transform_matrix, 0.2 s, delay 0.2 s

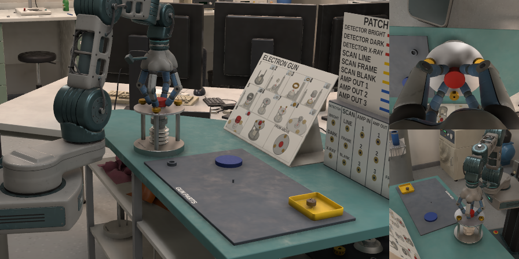R 411 389 161, 0 0 -100, 48 88 0, 40, tips 0 -29 157, 30 0 157, 0 31 157, -29 0 157. Base. Camera 216 -1446 625, 16 94 -29, 99 -16 2
matrix: -0.878 0.478 0.001 0.411 0.478 0.878 0.000 0.389 -0.001 0.000 -1.000 0.161; gripper: 0.040; thumb: 0.000 -0.029 0.157; index: 0.030 0.000 0.157; middle: 0.000 0.031 0.157; ring: -0.029 0.000 0.157
base: 0.000 0.000 0.000

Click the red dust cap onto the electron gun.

matrix: -0.878 0.478 0.000 0.411 0.478 0.878 -0.001 0.388 -0.001 -0.001 -1.000 0.161; gripper: 0.072; thumb: 0.000 -0.046 0.157; index: 0.047 0.000 0.157; middle: 0.000 0.047 0.157; ring: -0.046 0.000 0.157
